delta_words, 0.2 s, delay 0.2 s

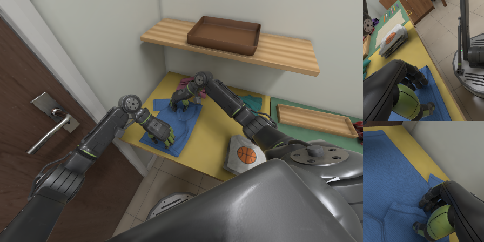R -12 561 479, 0 100 1, -99 0 13, 31, tips 15 23 125, 21 70 126, 4 68 125, -12 69 122, -28 69 109. L -89 547 271, 0 100 -1, -93 1 38, 36, tips 15 -21 124, 21 -72 125, 4 -72 125, -13 -73 121, -27 -75 110. Base. Head -23 54. Camera 586, 0 81 58, 100 0 0

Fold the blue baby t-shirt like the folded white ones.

R left 5 away 1 close 1t500501500i499499500m500501500r500501500l500503499 L right 0 close 1t500500500i500500500m500500500r500500500l500500500 B500500500
